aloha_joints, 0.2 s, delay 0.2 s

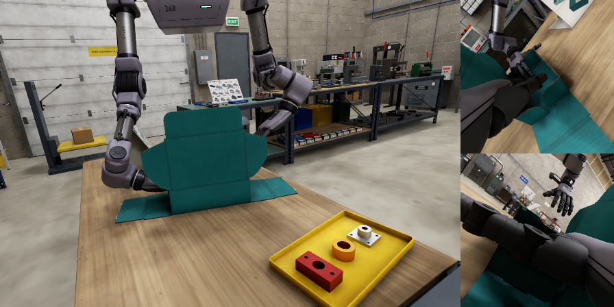R joints 9 1 50 69 -78 -121, 326 -78 -2, 2 46 -89, -1 89 46, 59, tips 123 11 37, 24 86 125, 5 84 124, -14 85 122, -36 86 110. L joints -20 11 114 44 -81 -84, 289 226 123, 13 5 -99, -10 99 4, 34, tips 67 -95 79, 30 -139 102, 5 -149 106, -19 -135 107, -42 -114 93. Torso joints 672. Base. Camera 1075 20 378, -95 8 -30, 11 99 -7
[-0.356, 0.195, 1.994, 0.763, -1.407, -1.467, 0.35, 0.067, -0.095, 0.079, 0.030, -0.139, 0.102, 0.005, -0.149, 0.106, -0.019, -0.135, 0.107, -0.042, -0.114, 0.093, 0.153, 0.024, 0.865, 1.210, -1.354, -2.105, 0.61, 0.123, 0.011, 0.037, 0.024, 0.086, 0.125, 0.005, 0.084, 0.124, -0.014, 0.085, 0.122, -0.036, 0.086, 0.110, 0.672, 0.000, 0.000, 0.000]

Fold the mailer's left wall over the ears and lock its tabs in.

[-0.355, 0.262, 1.991, 0.780, -1.417, -1.421, 0.32, 0.056, -0.103, 0.075, 0.031, -0.143, 0.097, 0.005, -0.153, 0.101, -0.020, -0.144, 0.097, -0.044, -0.121, 0.087, 0.175, 0.018, 0.807, 1.205, -1.339, -2.125, 0.59, 0.124, 0.012, 0.038, 0.024, 0.086, 0.125, 0.005, 0.081, 0.125, -0.014, 0.086, 0.121, -0.036, 0.086, 0.110, 0.671, 0.000, 0.000, 0.000]
